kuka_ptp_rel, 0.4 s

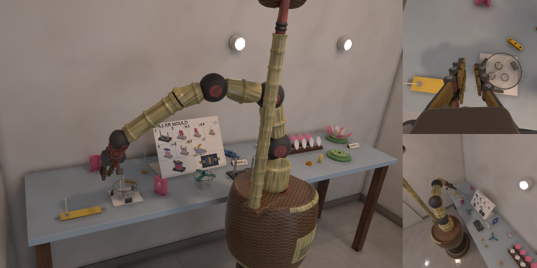R joints -53 15 58 54 -47 44 95, 574 486 161, 57 -9 -82, -17 -99 0, 17. Torso joints 243. Base. Camera -644 1179 938, 64 -67 -38, -70 -71 7

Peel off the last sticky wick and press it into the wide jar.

PTP_REL {A1 -3.14, A2 12.85, A3 -8.50, A4 -9.41, A5 3.59, A6 1.69, A7 -7.93}
